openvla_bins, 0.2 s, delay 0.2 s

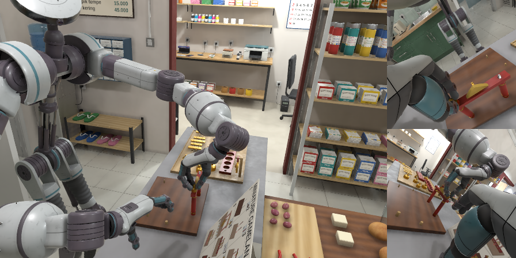R -130 293 866, 30 66 69, 60 -69 41, 119, tips 21 -14 152, 30 130 154, 6 130 154. L 6 203 1028, -4 91 41, 97 13 -19, 4, tips 22 -47 152, 33 -69 153, 9 -74 154. Base. Camera 1620, 4 -91 -41

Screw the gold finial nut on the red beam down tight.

128 128 128 128 128 128 255 128 128 128 128 128 128 128 128 128 128 128 128 130 79 105 15 128 129 128 128 127 128 128 127 128 128 128 128
